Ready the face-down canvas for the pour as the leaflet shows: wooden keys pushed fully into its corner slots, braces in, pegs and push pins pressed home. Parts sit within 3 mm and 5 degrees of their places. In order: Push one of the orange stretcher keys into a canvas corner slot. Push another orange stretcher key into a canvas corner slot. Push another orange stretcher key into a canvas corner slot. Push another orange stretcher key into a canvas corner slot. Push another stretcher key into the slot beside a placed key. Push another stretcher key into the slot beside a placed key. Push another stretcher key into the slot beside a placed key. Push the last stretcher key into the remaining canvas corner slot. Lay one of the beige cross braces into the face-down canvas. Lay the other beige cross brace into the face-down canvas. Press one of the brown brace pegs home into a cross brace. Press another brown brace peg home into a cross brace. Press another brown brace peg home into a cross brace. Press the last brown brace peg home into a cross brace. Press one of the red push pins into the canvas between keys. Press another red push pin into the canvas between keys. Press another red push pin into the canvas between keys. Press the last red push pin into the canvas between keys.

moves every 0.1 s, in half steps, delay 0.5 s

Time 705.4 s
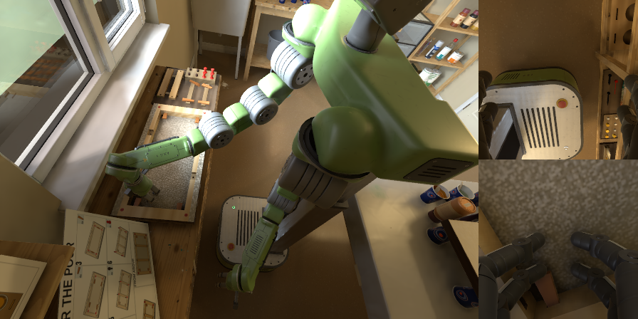C555 R442707342505599509592499460024t518480647i518520647m482521647r482479646e506638374 L539765271500600500401500515126t518574647i518426647m482426647r482574647e570666332

hold
R502496502t500499500i500501500m500501500r500500501
R504480514498502500500
R507460532498504500500t500499500r500500499
R514446560500510500500
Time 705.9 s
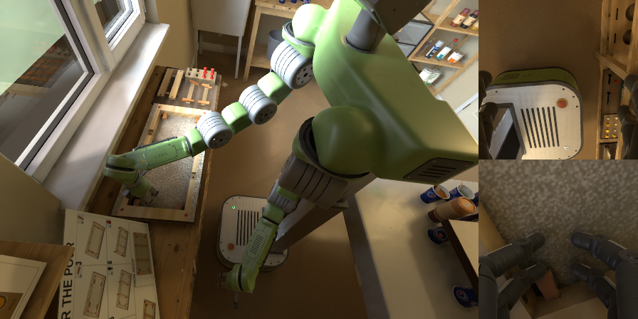C555 R442707341505599509591499460024t518480647i518520647m482521647r482479647e505637373 L539765271500600500401500515126t518574647i518426647m482426647r482574647e570666332

R519442585502518500500
R521458599502522498500
R521478603502524498500
R523488605502524498500
R525490605502524498500
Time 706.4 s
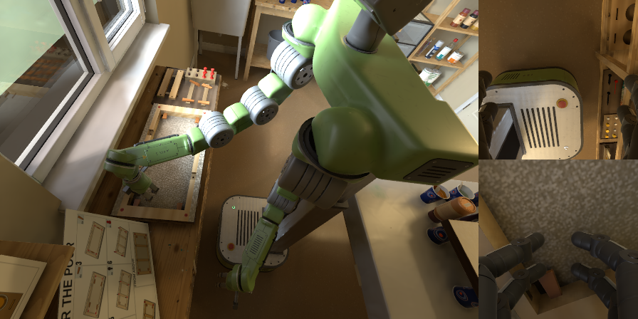C555 R443699347505600508590499456026t518479647i518521647m482521647r482479647e508640378 L539765271500600500401500515126t518574647i518426647m482426647r482574647e570666332

R529492605502524496500
R529492603502524496500
R531494603504524498500
R533496603504524498500e533490539 Le500502500
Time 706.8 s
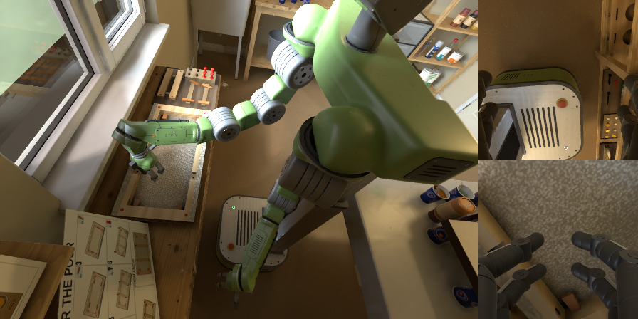C555 R447693366506600507582500443026t518479647i518521647m482521647r482479646e515644390 L539765271500600500401500515126t518574647i518426647m482426647r482574647e570666332

R533496603502524498500e531488537
R535496601502524498500e529494535 Le500500498
R537498601502524498500
R537502601502524498500
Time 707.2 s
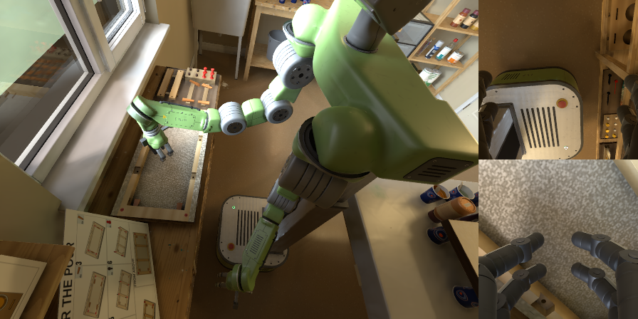C555 R452691389508600506571499429026t518479647i518521647m482521647r482479646e523645400 L539765271500600500401500515126t518574647i518426647m482426647r482574647e570666331

R539502599502524498500e525490527 Le500502500
R541502599502524498500e525490525
R543502599502524498500e521498525
R545504597502524498500e519502523
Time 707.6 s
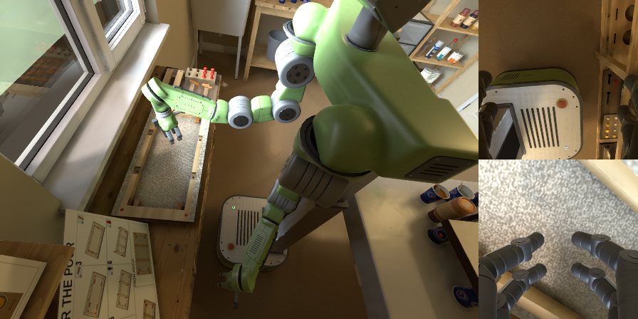C555 R461691414510599505555499417026t518479647i518521647m482521647r482479646e530644408 L539765271500600500401500515126t518574647i518426647m482426647r482574647e570666331

R545506595502524498500e517504524
R547508595502524500500e513504524
R549508595502524500500e511504526
R551508595502524498500e507504528
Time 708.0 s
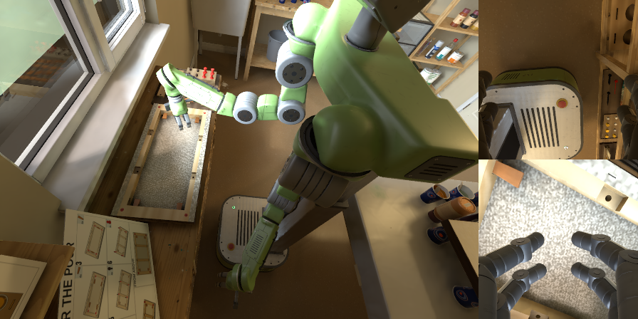C555 R468691433511599504541499409026t518479647i518521647m482521647r482479646e535643414 L539765271500600500401500515126t518574647i518426647m482426647r482574647e570666332

R551510595502524498500e505502530
R551510593504522498500
R551510589504522498500
R548512579502520500500
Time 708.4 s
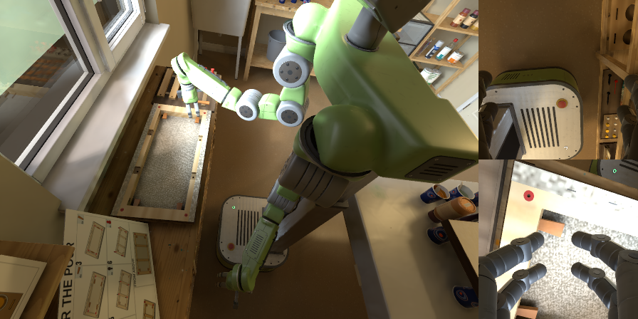C555 R478693454512599502524499403026t518479647i518521647m482521647r482479646e538644419 L539765271500600500401500515126t518574647i518426647m482426647r482574647e570666332

R534508553502514500500
R519504527
R508500510502502500500
hold
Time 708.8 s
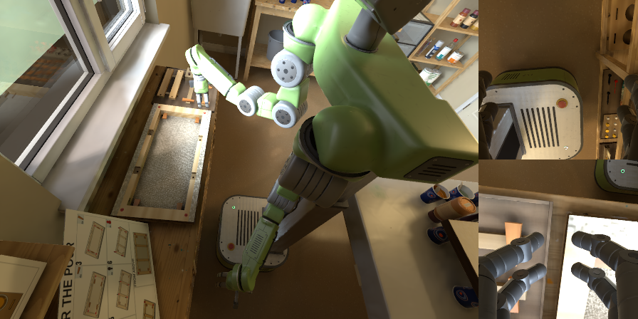C555 R489695475513599500506499400026t518479647i518521647m482521647r482479646e539644427 L539765271500600500401500515126t518574647i518426647m482426647r482574647e570667332

R500498498
hold
hold
hold
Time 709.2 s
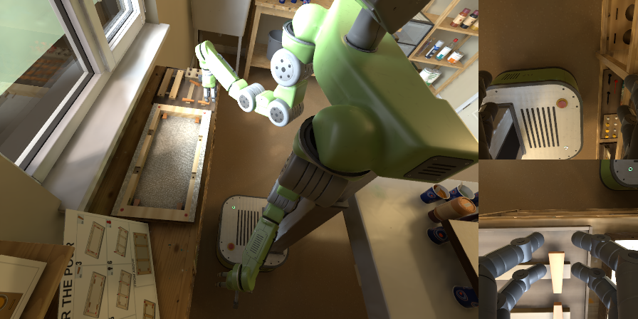C555 R495697485513599499497500400026t518479647i518521647m482521647r482479646e540645430 L539765271500600500401500515126t518574647i518426647m482426647r482574647e570667332

R502498498
R502498496
hold
hold
hold
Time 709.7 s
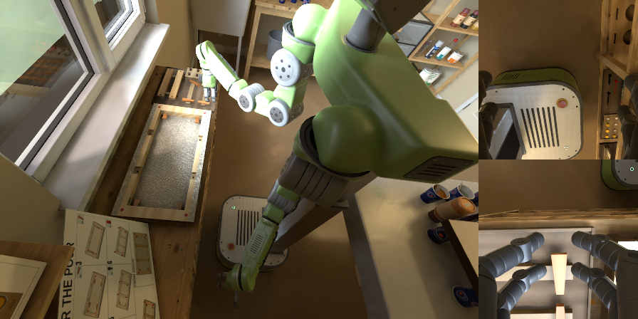C555 R495697485513599499497500400026t518479647i518521647m482521647r482479646e540645430 L539765271500600500401500515126t518574647i518426647m482426647r482574647e570667332

R500504500
R500514500
R502528500
R502536500
R502530498500500500500
R502518498
